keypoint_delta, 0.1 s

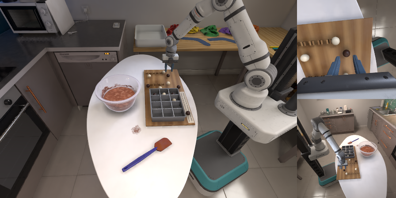R 158 613 970, 1 100 0, 100 -1 4, 35. Base. Camera 688, 0 69 73, 100 -1 0

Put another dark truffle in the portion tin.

R501526500498500498498501498 B500500500
